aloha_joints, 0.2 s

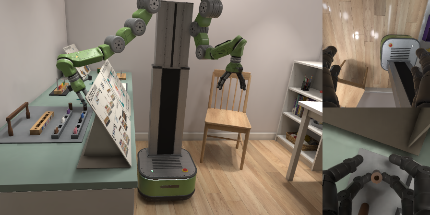R joints 58 35 7 37 139 129 55, 329 -546 49, -14 39 -91, 93 36 1, 41, tips 18 -29 147, 18 29 146, -18 15 148, -18 -15 148. L joints 20 -38 60 91 60 -147 130, 351 294 168, 0 0 -100, 0 -100 0, 126, tips 18 74 147, 18 -74 147, -18 -74 147, -18 74 147. Torso joints 825. Base. Camera 1679 -318 502, -93 14 -33, 13 99 6
[0.345, -0.669, 1.047, 1.586, 1.041, -2.573, 2.267, 1.00, 0.018, 0.074, 0.147, 0.018, -0.074, 0.147, -0.018, -0.074, 0.147, -0.018, 0.074, 0.147, 1.005, 0.609, 0.127, 0.641, 2.421, 2.256, 0.957, 0.33, 0.018, -0.029, 0.147, 0.018, 0.029, 0.146, -0.018, 0.015, 0.148, -0.018, -0.015, 0.148, 0.825, 0.000, 0.000, 0.000]

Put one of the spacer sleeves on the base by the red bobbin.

[0.346, -0.670, 1.047, 1.586, 1.041, -2.573, 2.266, 1.00, 0.018, 0.074, 0.147, 0.018, -0.074, 0.147, -0.018, -0.074, 0.147, -0.018, 0.074, 0.147, 1.005, 0.587, 0.160, 0.656, 2.393, 2.299, 0.931, 0.33, 0.018, -0.028, 0.147, 0.018, 0.029, 0.146, -0.018, 0.001, 0.144, -0.018, 0.000, 0.142, 0.825, 0.000, 0.000, 0.000]
